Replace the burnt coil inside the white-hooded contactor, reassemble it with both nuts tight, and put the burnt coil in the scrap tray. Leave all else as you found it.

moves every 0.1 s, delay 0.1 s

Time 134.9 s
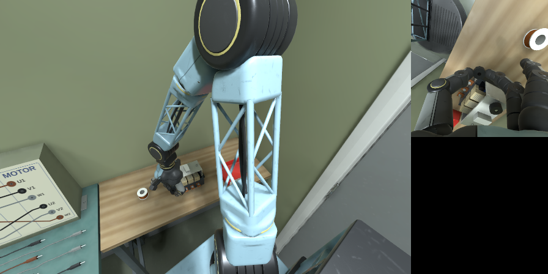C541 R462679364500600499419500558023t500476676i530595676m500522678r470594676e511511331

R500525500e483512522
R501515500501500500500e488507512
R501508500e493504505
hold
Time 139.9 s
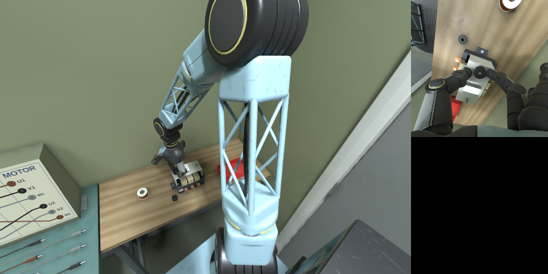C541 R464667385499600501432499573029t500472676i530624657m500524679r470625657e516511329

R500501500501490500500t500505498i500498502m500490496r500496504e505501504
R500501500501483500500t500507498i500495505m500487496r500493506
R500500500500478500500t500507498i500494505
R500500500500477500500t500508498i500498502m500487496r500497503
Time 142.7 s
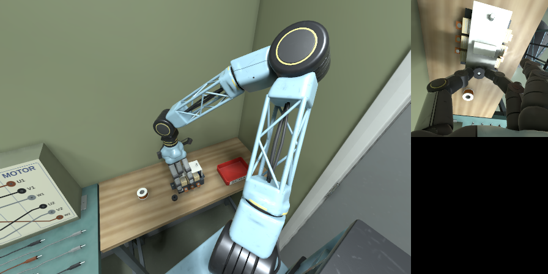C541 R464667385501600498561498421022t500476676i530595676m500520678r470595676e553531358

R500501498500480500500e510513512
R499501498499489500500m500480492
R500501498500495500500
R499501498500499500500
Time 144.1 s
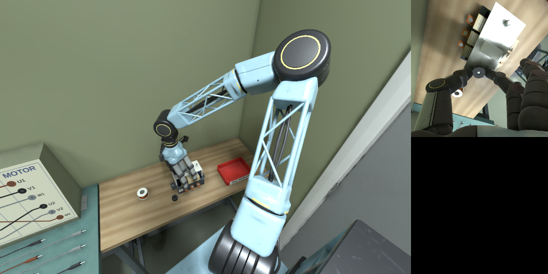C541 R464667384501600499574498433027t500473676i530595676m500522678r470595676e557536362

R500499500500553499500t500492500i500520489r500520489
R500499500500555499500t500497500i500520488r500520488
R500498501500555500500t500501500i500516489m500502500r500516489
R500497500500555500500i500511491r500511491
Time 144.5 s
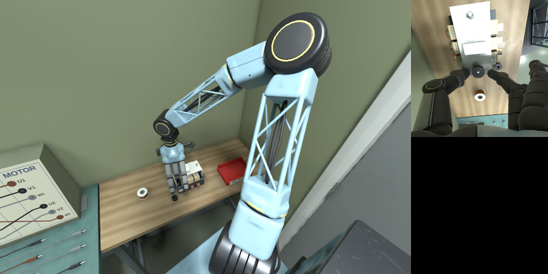C541 R464667385501600498516498401040t500466676i530613667m500529678r470613667e547526353

R501496500500555500500i500507494r500507494
R500497500500554500500
R500498500500554500500i500502498r500502498e477486478
R500499500500554500500
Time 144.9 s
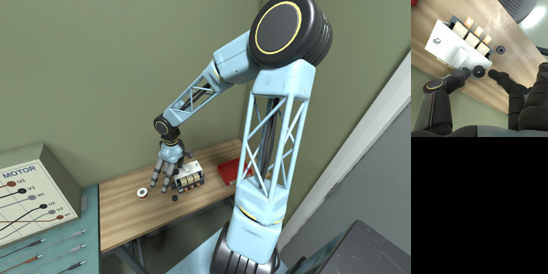C541 R464666385499600498443498418039t500468676i530623658m500530678r470623658e535517342

R501499501500554500500
R500499500500552500500
R500500499500551500500
R500501500500550500500
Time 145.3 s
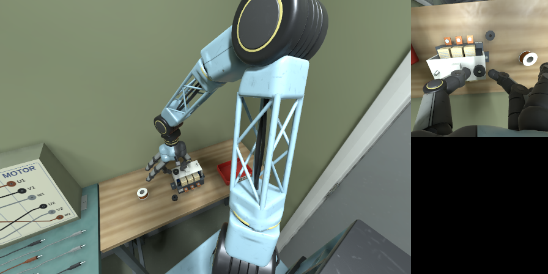C541 R464665385499600500402498479038t500468676i530624657m500530678r470624657e526513334

R500501500500549500500
R500502500500548500500e488497493
R500502500500547500500
R501502500500547500500
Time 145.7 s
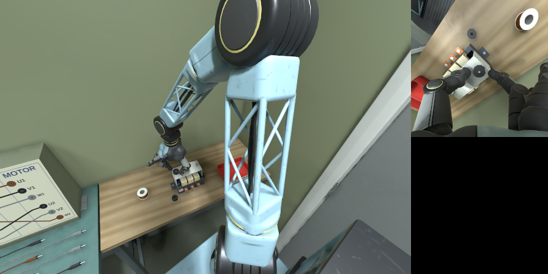C541 R464666385499600501412498547038t500468676i530624657m500530678r470624657e519511330

R500501499500546500500
R500501499500541500500
R500501500500533500500
R500502501500523500500
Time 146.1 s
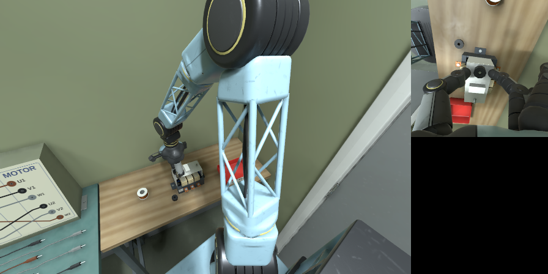C541 R464667385500600501456499590038t500468676i530624657m500530678r470624657e514510327

R499502500500514500500
R500501500500506500500
hold
hold
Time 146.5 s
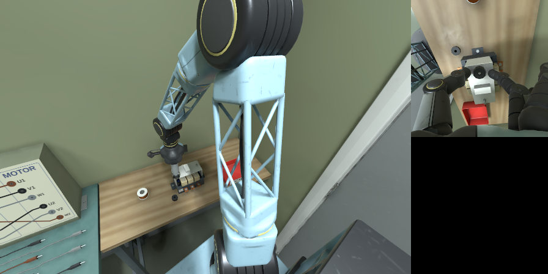C541 R463667385500600501479499598038t500468676i530624657m500530678r470624657e512510327

hold
Rt500501500m500499500
Rt500504500m500496500
R500501500t500505500m500494500
R500501500500499500500t500505500
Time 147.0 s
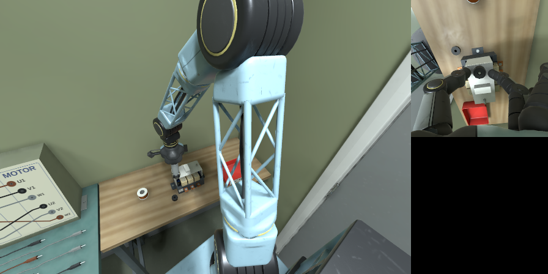C541 R464667385500600502478498598036t500469676i530624657m500529678r470624657e513510327

Rt500505500m500494500
Rt500501500m500498500
R500500500500497501500t500510497i500497503m500484495r500497503
R500500500500486501500t500520492i500494505m500469486r500494505
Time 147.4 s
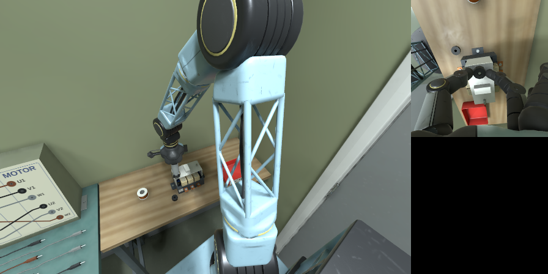C541 R464667385500600502477499597026t500474676i530624657m500524679r470624657e513510327

R501500499500473500500t500527488i500493506m500460478r500493506
R501500499500462499500t500524489i500492506m500464481r500492506e511502507
R500499500500455500500t500522491i500492506m500465483r500492506
R501499500500452500500i500492506m500466484r500492506
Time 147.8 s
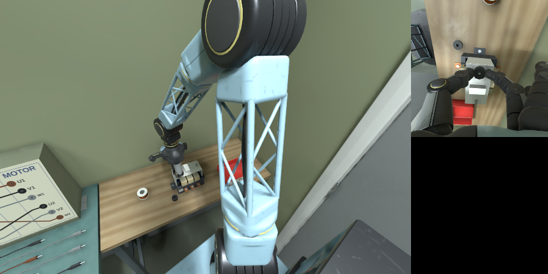C541 R464668385499600501448498585021t500477675i530617663m500521677r470617663e515510329

R500499500500451500500i500492505r500492505
R500499500500451500500t500521492i500492505r500492505
R500499500500450500500i500492505r500492505e518505512
R500499499500449500500i500492505m500467485r500492505
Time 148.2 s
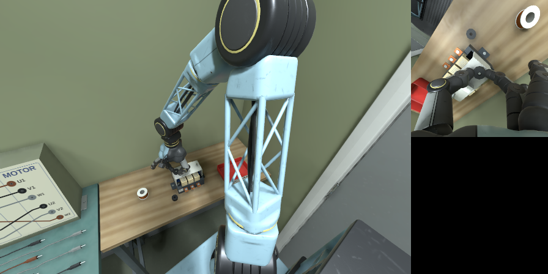C541 R464667385498600500406498533021t500477675i530607670m500521678r470607670e521512332

R500499499500449500500t500521492i500492504m500468485r500492504
R500499499500448500500t500520492m500469486
R500500499500448500500i500496502r500496502e524510518
R500500500500448500500t500519493i500497501m500470487r500497501
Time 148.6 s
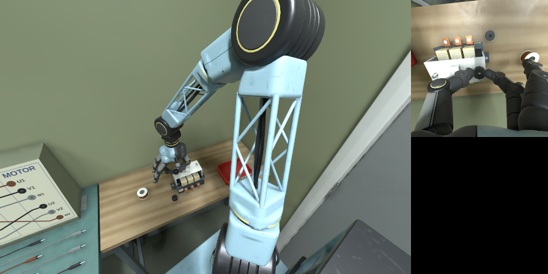C541 R464667385498600499407498463021t500476675i530598675m500521678r470598675e528514338

R500499499500448500500i500497501m500471487r500497501
R500500499500448500500
R500500499500448500500m500472488e528517523
R500500499500448500500t500518493m500473488
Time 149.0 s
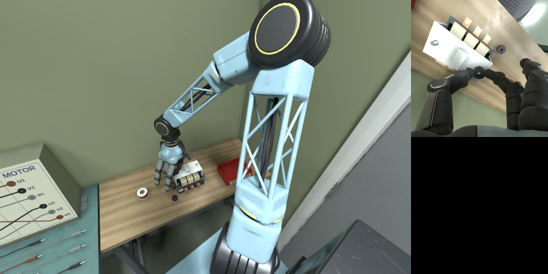C541 R464667385499600498455498411021t500476676i530594676m500521678r470594676e538519345

R500500499500448500500m500474489
R500500499500448500500t500517494m500475490
R500500499500448500500
R500500499500452500500m500476490
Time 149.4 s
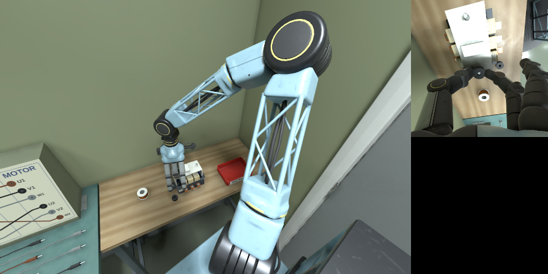C541 R464667385501600498526498404022t500476676i530594676m500521678r470594676e549528355

R500500498500460500500
R500500498500471500500t500516494m500477490
R500500498500482500500t500515494m500478491
R500501498500491500500
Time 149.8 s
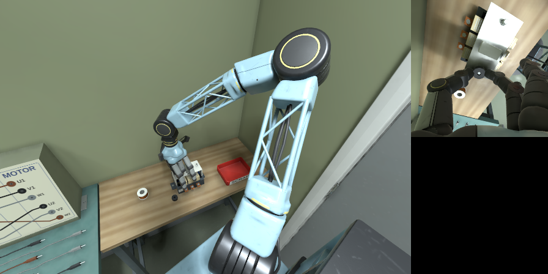C541 R464667385501600499574498433022t500476676i530594676m500521678r470594676e557536362

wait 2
Rt500512496m500484494
Rt500503499m500495499
R500500499499501500500t500499500m500501500
R500500499499502500500e502502502
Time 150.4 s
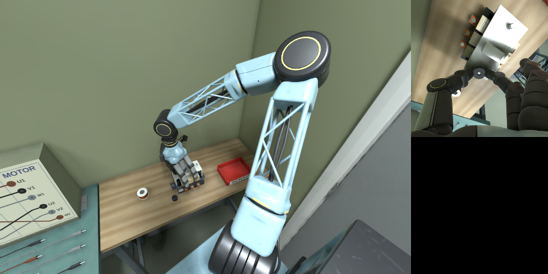C541 R464667385501600499580499440023t500475676i530594676m500521678r470594676e558537363

R500500499500506500500m500501500e500499500
R500499499500513500500t500499500m500501500
R500499499500529500500t500497500m500503500
R500499500500544500500t500494500i500511494m500507500r500511494
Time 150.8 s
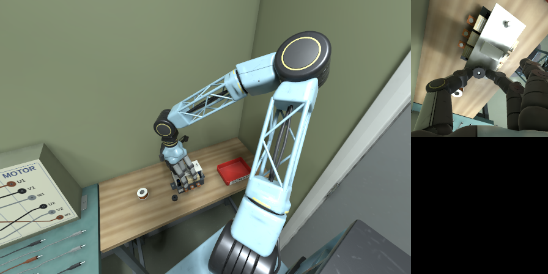C541 R464667385501600499574498433026t500473676i530594676m500523678r470594676e558537363

R500499500500553500500t500493500i500520489m500506500r500520489
R500498500500555500500t500496500i500520488r500520488
R500498501499555500500t500499500i500515490r500515490
R500497501499556500500t500501500i500511492r500511491
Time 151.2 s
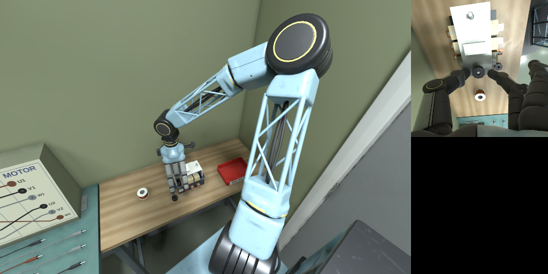C541 R464667385500600499517499401039t500467676i530611667m500529678r470611667e548526353

R500497500500557500500i500508494r500508494
R500497500500557500500i500506495r500506496
R500498500500556500500t500501500r500503497e475485477
R500499501499555500500r500501499
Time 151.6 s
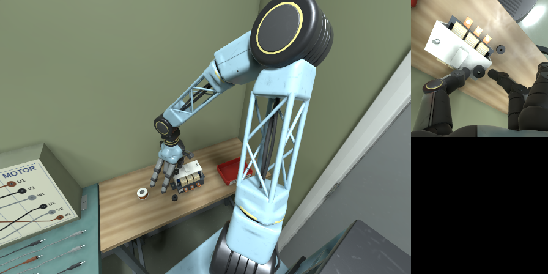C541 R464666385499600499441498419038t500468676i530623659m500529678r470624658e536517342

R501499500499553500500r500501499
R500499500500552500500r500505496
R500500499500551500500
R500501500500550500500r500502498
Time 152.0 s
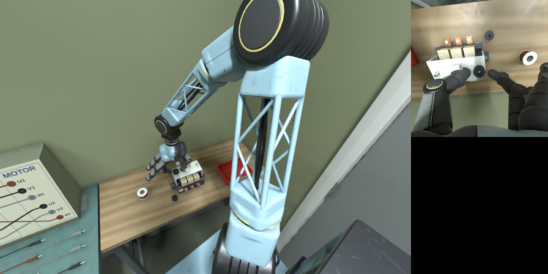C541 R464665385498600499402498482038t500468676i530624657m500529678r470623659e527513335

R500502500500550500500
R500502500500549500500e486497493
R500502499500548500500
R501502499499547500500
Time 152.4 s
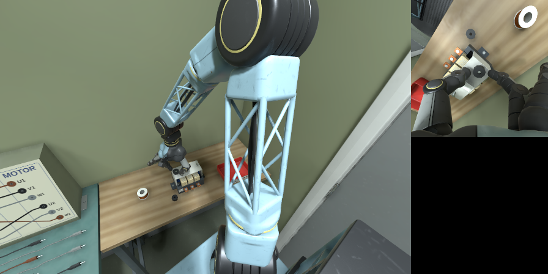C541 R464666385498600501413498550038t500468676i530624657m500529678r470625657e520511330

R500501499499547500500
R500500500500547500500
R500500501500547500500
R500500500500546500500
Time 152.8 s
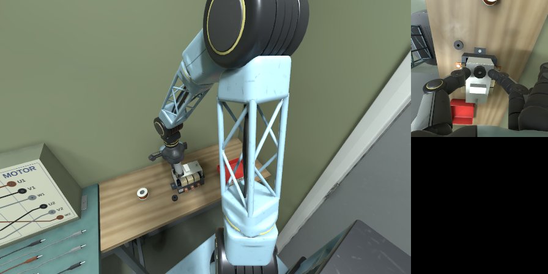C541 R464667385499600501462499593038t500468676i530624657m500529678r470625657e514510327

R500500500500541500500
R500500500500535500500e495500497
R500501500500524500500
R500502500500515500500
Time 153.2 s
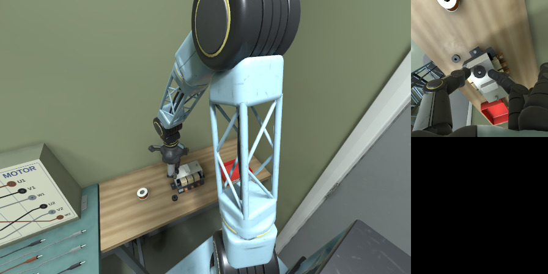C541 R464667385500600502519498598038t500468676i530624657m500529678r470625657e511510325

hold
hold
hold
R500500500500500499500t500502500m500498500
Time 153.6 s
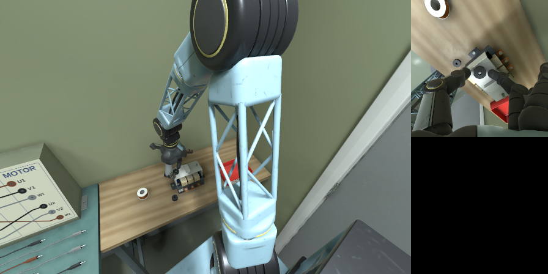C541 R464667384500600502532498595038t500468676i530624657m500529678r470625657e510510325

Rt500505500m500495500
R499500500500499499500t500505500m500495500
Rt500505500m500495500
R500499500500499500500t500505500m500495500
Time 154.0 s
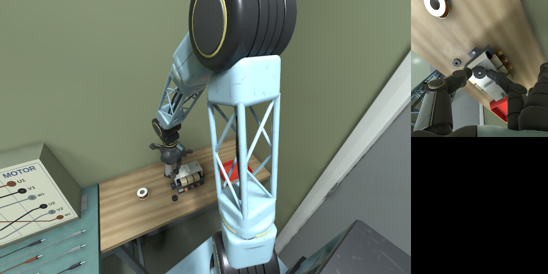C541 R463667385501600502532498595030t500472676i530624657m500525678r470625657e510510326

R500500500500497501500t500504499i500499501m500493498r500499501
R500500500500486500500t500517493i500495504m500472488r500495504
R500500500500473500500t500530486i500493506m500455475r500493506
R500499500500462500500t500531485i500492506m500453473r500493506
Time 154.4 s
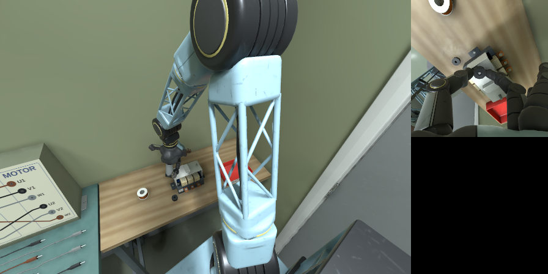C541 R463667385501600502520498598024t500476675i530622659m500523678r470622659e510510326

R501499500500456500500i500492506m500454474r500492506
R501499500500453500500t500529486i500492506m500457476r500492506
R501499500500452500500t500528487i500492505m500458477r500492506e514502507
R501499500500452500500i500492505m500459478r500492505
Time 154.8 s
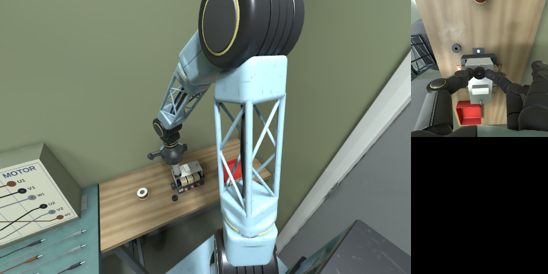C541 R463667385500600502460498592021t500476675i530612667m500521677r470613666e513510327

R501499500500452500500t500527488i500492505r500492505
R500499500500452500500i500492505m500459479r500492504
R500499500500452500500i500492505m500460479r500492504
R500499500500451499500i500492504r500493504e518505513
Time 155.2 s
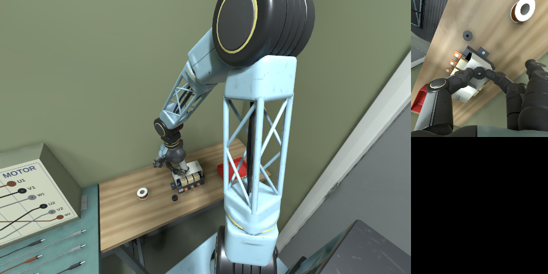C541 R464667384498600501411498546022t500476675i530602673m500521677r470603672e519511331

R500499500500449499500t500526488r500493503
R500499501499448500500
R500499500499447500500
R499499500500446500500
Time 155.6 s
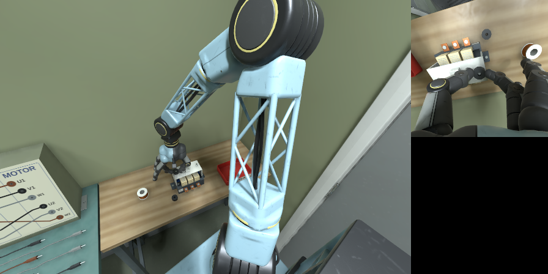C541 R464667385499600499403498477022t500476675i530596676m500521677r470595676e526513336

R499499500500445500500i500498501
R499499500500445500500e527514522
R499499500500445500500
R499499499500446500500
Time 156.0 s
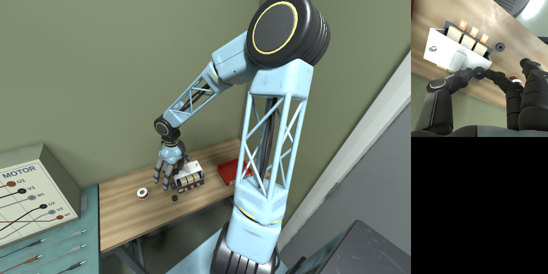C541 R464667385499600498446498416021t500476675i530595676m500521677r470595676e536518343

R499499499500446500500
R499499499500445500500
R499500498500445500500e529526527
R499500498500446500500m500462480
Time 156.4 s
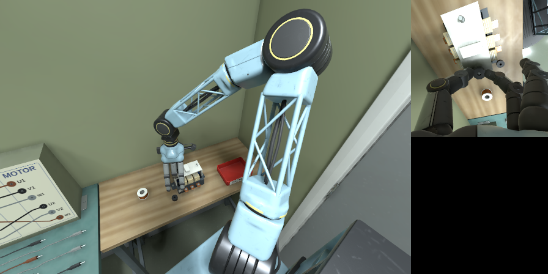C541 R464667385501600498519498402021t500476675i530594677m500521677r470595676e547526353

R499500498500452500500
R499500498500461500500
R499500498500473500500
R499500498500483500500
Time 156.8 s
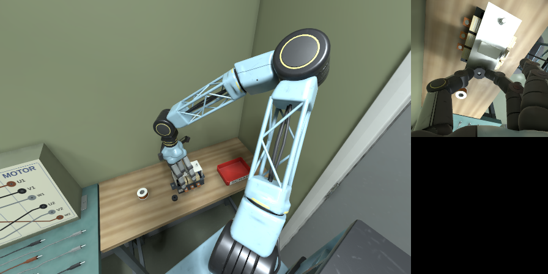C541 R464667385502600499573498431021t500476675i530594677m500521677r470595676e556536362

R499500498500492500500
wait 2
Rt500523490m500467484
Rt500510497m500485495
Rt500499500m500499500
R500500498499502500500m500501500
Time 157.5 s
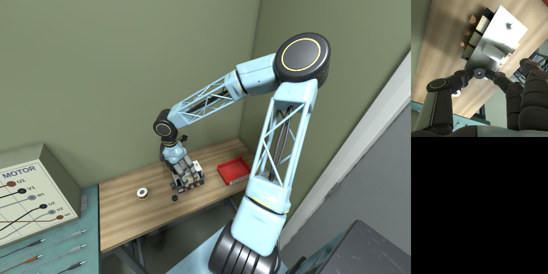C541 R464667385502600499580498440022t500476675i530594677m500521678r470595676e558538364

R500500498499506500500t500499500
R500499499500513500500
R499499499500528500500t500499500m500501500
R500499499500543500500t500495500i500507497m500506500r500507497
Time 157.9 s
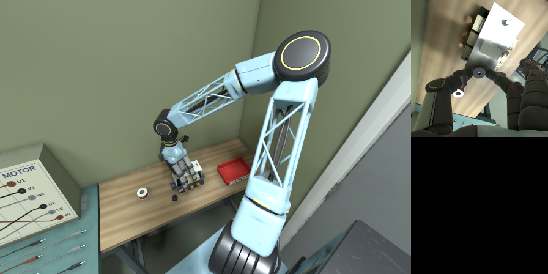C541 R463667385501600499572498430027t500473675i530594677m500523678r470595676e558537363

R500499500500553499500t500494500i500517491m500507500r500516492
R501499500500555499500t500494500i500523486m500505500r500517491
R500498501500555500500t500498500i500520486r500516489e474476475
R500497501500555500500i500513490r500514490
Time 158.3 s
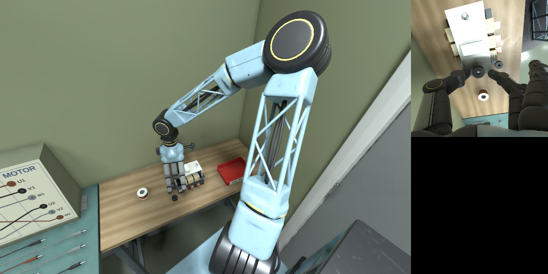C541 R464667384501600498508498400039t500467676i530613666m500529678r470611668e548526354

R500496501500555500500t500501500i500508494r500511491
R500497500500555500500r500507494
R501498500500555500500i500502498
R501499500500555500500i500501499r500503497e476487478
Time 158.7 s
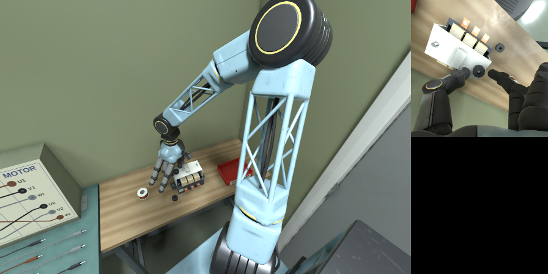C541 R464666385499600498436498423039t500468676i530623659m500529678r470620661e537518343

R499499500500554500500i500503497r500503497
R500500500500553500500
R500500500500552500500r500503497
R500501500500551500500r500503497
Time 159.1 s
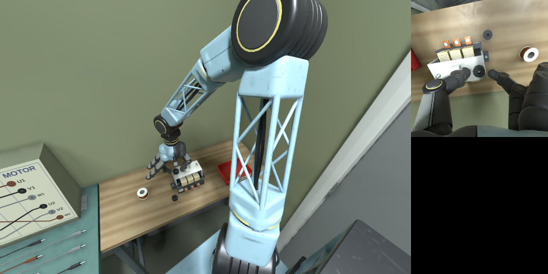C541 R464665385498600499401498488038t500468676i530622659m500529678r470619662e527513335

R500501500500550500500r500506494e485496490
R500502499500549500500
R500502499500548500500
R500502499500547500500
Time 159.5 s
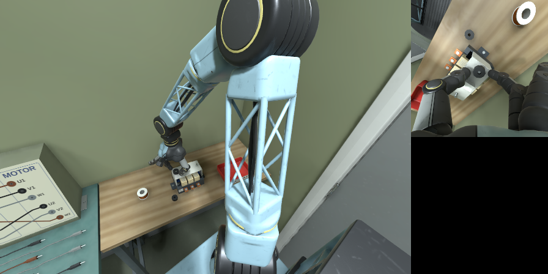C541 R463666385499600501417498555038t500468676i530622659m500529678r470618662e520511330

R500502500500547500500
R500501501500548500500
R500500500500548500500
R500499500500548500500
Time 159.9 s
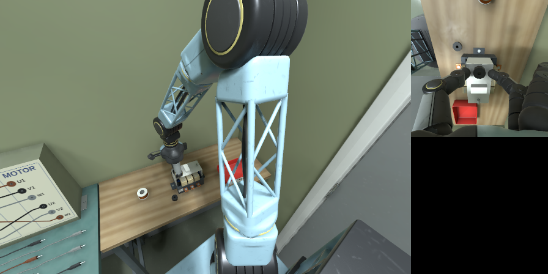C541 R463667385500600501469499595038t500468676i530622659m500529678r470619662e514510328

R500500499500548500500e492499496
R500500500500545500500
R500500500500539500500
R500500500500530500500
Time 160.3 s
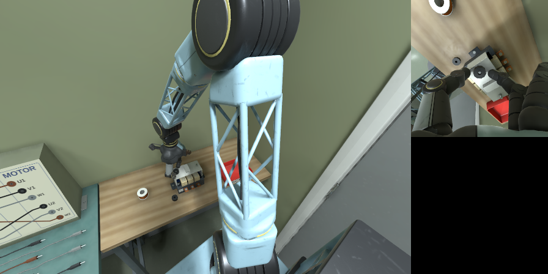C541 R464667385501600501532499595038t500468676i530622659m500529678r470619662e511510325

R500501500500520500500
R500501500500511500500
R500500500500505500500
R500500500
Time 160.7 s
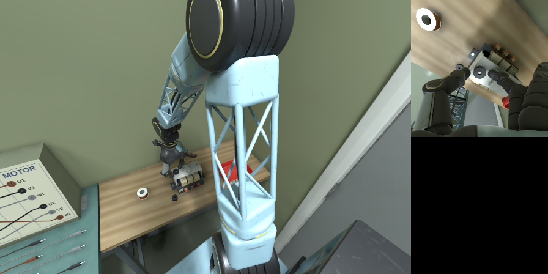C541 R463667384501600501556499583038t500468676i530622659m500529678r470619662e509510325

hold
hold
Rt500503500i500502498m500497500
R500500501501499500500t500506500m500496500
Rt500504500m500496500
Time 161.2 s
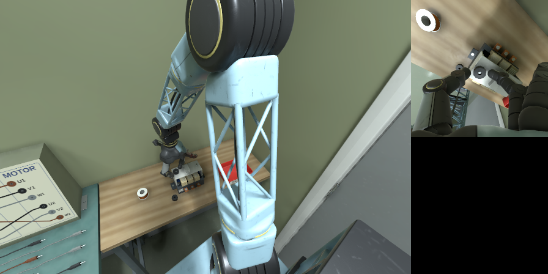C541 R463667385501600501556498583036t500469676i530622660m500528678r470619662e508510325

R500500500500499500500t500504500i500503497m500496500
Rt500504500m500496500
R500500500500497500500t500504500m500496500
R500500500500486500500m500495499
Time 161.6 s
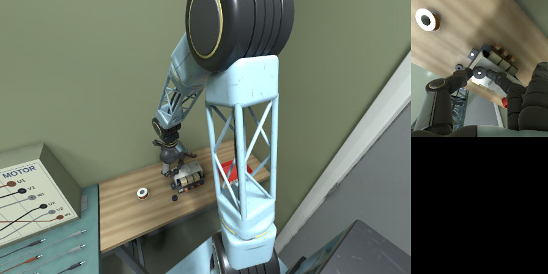C541 R463667385501600502555498584026t500474676i530621660m500524678r470619662e508510325

R500500500500473500500t500516494i500501499m500474489r500503497
R501500500500461500500t500529486i500497502m500456475r500499500
R500500500500455499500t500532484i500494505m500454473r500496503
R500499500500452499500t500530486i500493505m500457476r500495504e512501506
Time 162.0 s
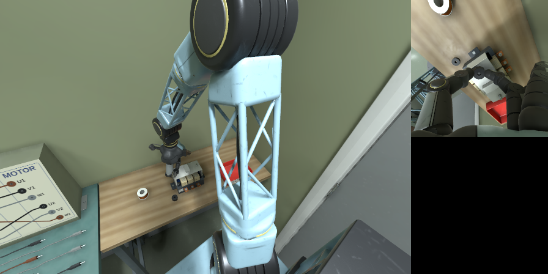C541 R463667385500600502517498598021t500476675i530616664m500521677r470615665e510510326

R500499500500451500500t500528487i500495503m500458477r500496503
R501499500500451500500i500496503m500459478
R501499500500452500500t500527488i500493504r500498501
R500499500500452500500i500493504m500460479
